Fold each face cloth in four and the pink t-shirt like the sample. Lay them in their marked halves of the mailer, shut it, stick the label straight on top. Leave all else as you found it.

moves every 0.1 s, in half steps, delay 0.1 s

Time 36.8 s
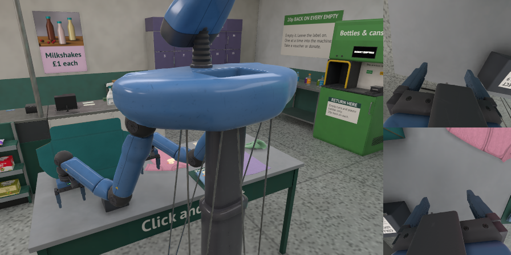C520 R435692577500600500584500554094e503652538 L354692501500600500584500554094e423659470

hold
E491499
E467498
E434496
E401494
E378492
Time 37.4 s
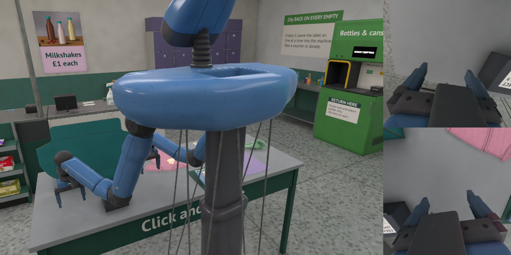C520 R435692577500600500584500554094e503652538 L354692501500600500584500554094e423659470

E368491
E374492
E394493
E427496
hold
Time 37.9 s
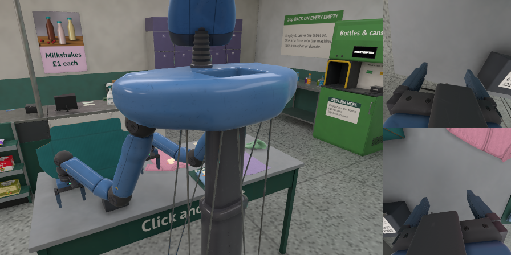C520 R435692577500600500584500554094e503652538 L354692501500600500584500554094e423659470

hold
hold
hold
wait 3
R500496500 L500494500
R500482500e500484500 L500482500e500484500
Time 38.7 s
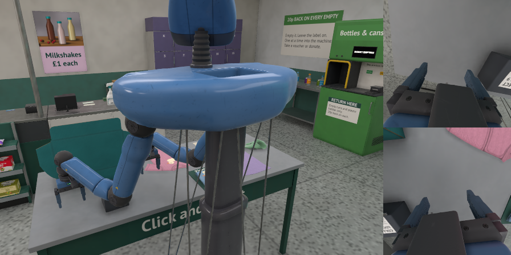C520 R435692577500600500584500554094e503652538 L354692501500600500584500554094e423659470

R500466500e500466500 L500466500e500466500
R500452500e500456500 L500454500e500458500
R502450498e498458500 L502450500e498458500
R502454500e500460500 L502454500e500460500
R500460500e500460500 L500460500e500460500
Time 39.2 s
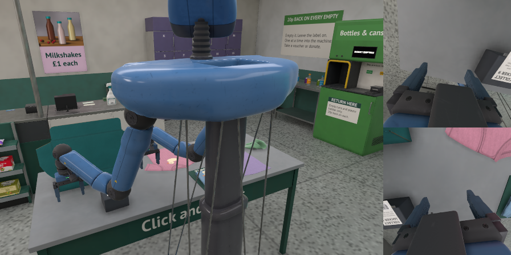C520 R435681577500600500584500554094e502641538 L354681501500600500584500554094e422648470

R500462500e500460500 L500460500e500460500
R500468500e502462500 L500466500e502462500
R502482500e504470498 L500482498e504470498
hold
hold
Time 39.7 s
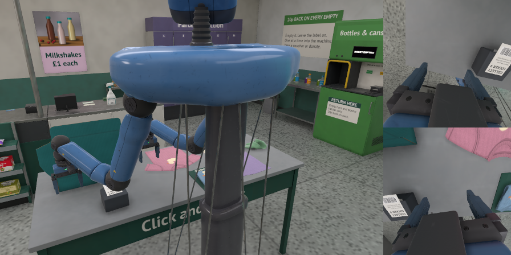C520 R435673577500600500584500554094e503633538 L354673501500600500584500554094e423640470

hold
R498498500 L500498502
R500498500
R517498504 L508498503
R539498509502500502500 L519498508502500502500
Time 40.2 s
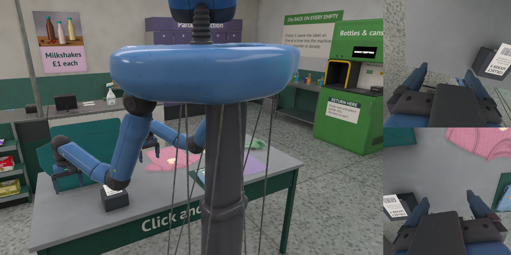C520 R435673577500600500584500554094e504633538 L354674501500600500584500554094e423640470

R561500516 L530500514
R579500522502500502500 L539498519504500501500
R588500525504500501500 L543498521504500503500
R588500525504500501500 L541498521504500503500
R586498523504500501500 L541500521
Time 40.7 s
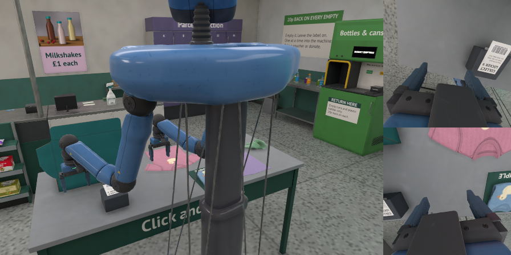C520 R455674582498600503584500554094e518640535 L363674506498600503584500554094e431643468

R586500523504500501500 L541500521504500501500
R586500523504500501500 L539500521
R586500523504500501500 L541500521504500501500
R586500523504500501500 L541498521504500501500
R586500523504500501500 L541498521504500501500
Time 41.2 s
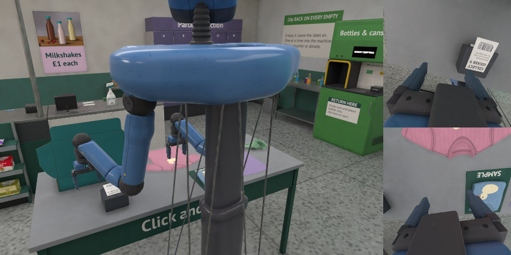C520 R479673589495600506584500554094e532644529 L374674512496600506584500554094e439645466

R586500525504500501500 L541500521504500503500
R586500525504500501500 L541500521
R586498523504500501500 L541500521504500501500
R584500524 L541498521504500501500
R571500519502502500500 L534500516504500501500
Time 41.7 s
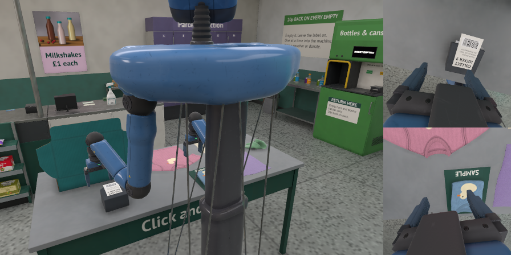C520 R503673596493599510584501555094e540646524 L386674518493599510584500555094e446646463

R550500514504502501500 L524500511
R527500509 L513500506
hold
R500498500
hold
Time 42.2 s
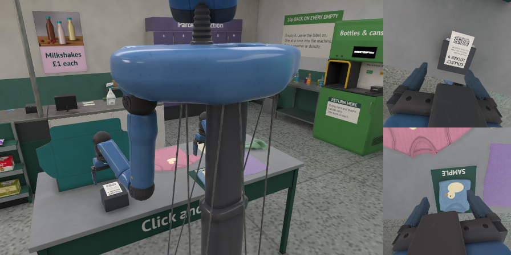C520 R512673599492599512584500554094e542646522 L391673520493599511584500555094e448646462

hold
B500498500
B500494499
B500488499
B499481499
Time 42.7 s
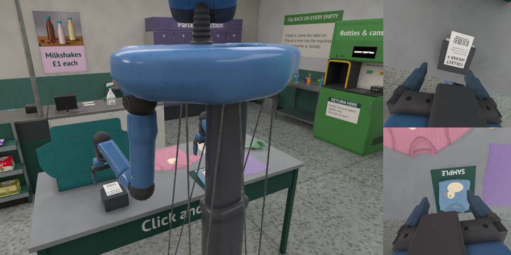C520 R513673599492599512584500554094e544646524 L391674521493599512584500554094e450646463

B499475498
B499470497
B499466497
L502498502 B499461497
B499457496
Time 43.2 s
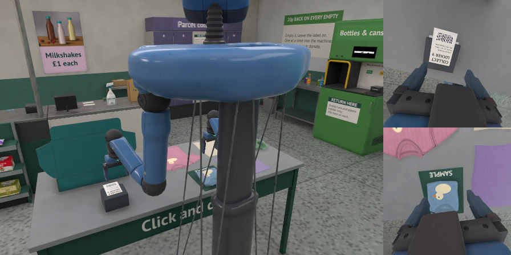C520 R528673608492599512585500553094e559646532 L406673530493599512584500554094e465646473

B499453496
B499450495
B499447495
B498444495
B498442495
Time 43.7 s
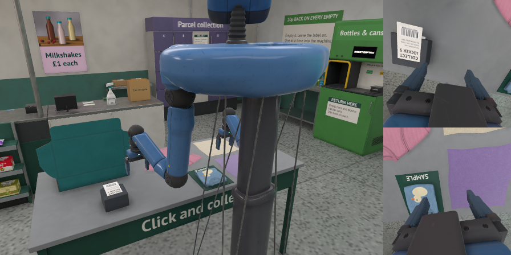C520 R551673620493599512586500552094e579646543 L428673545493599512585500552094e483646485

B499441495
B499441495
B498440495
B498440495
B499441495
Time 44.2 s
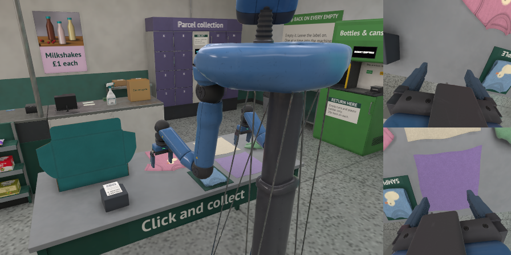C520 R586673638493599512587500550094e615646562 L461674565493599512586500550094e518646506

B499444495
B498446495
B498448495
B499451495
B499455496
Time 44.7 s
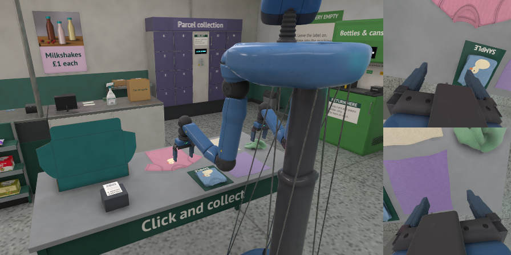C520 R616673652493599512588500548094e642646575 L489673582493599512587500549094e544646521

B499459497
B499463497
B499468497
B499474497
B500479498
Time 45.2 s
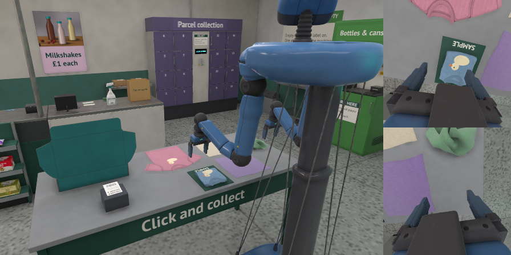C520 R636673662493599512588500547094e660646583 L509673593493599512588500548094e562646531

B500484499
B500490499
hold
hold
hold
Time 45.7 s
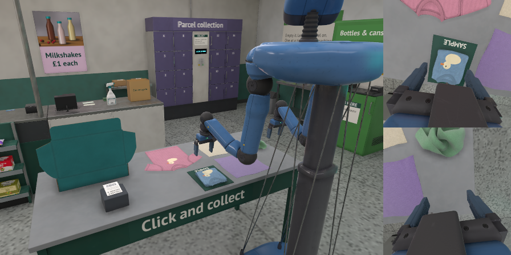C520 R642674664493599512588500547094e665646585 L514673597493599512588500547094e566646533

hold
hold
hold
E502500
E516505
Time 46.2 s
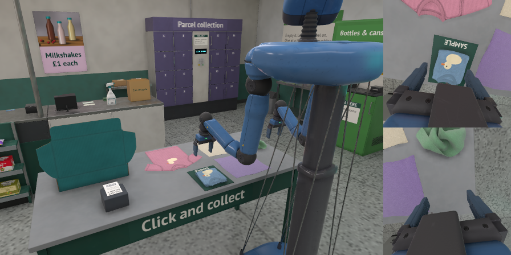C520 R641673664493599513588500547094e665646585 L514673596494599512588500547094e566646533

E544515
E577527
E604536
E615540
E608538
